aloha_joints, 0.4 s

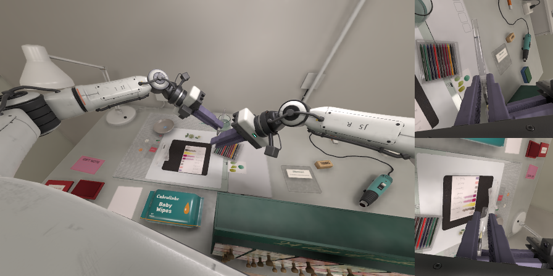R joints 90 19 -106 86 -56 35 36, 471 119 199, -3 72 -69, -17 68 72, 14. L joints 69 53 -77 87 -60 53 19, 547 137 208, 18 -75 -63, -5 -65 76, 11. Torso joints 394. Base. Head 21 49. Camera 143 28 610, 62 24 -75, 36 -93 0
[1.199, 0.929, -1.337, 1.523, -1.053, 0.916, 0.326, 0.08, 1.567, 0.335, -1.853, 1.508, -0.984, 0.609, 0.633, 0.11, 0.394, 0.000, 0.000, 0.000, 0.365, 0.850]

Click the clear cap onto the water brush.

[1.198, 0.970, -1.365, 1.595, -1.053, 0.876, 0.342, 0.05, 1.544, 0.313, -1.822, 1.428, -0.960, 0.656, 0.579, 0.07, 0.396, 0.000, 0.000, 0.000, 0.364, 0.850]
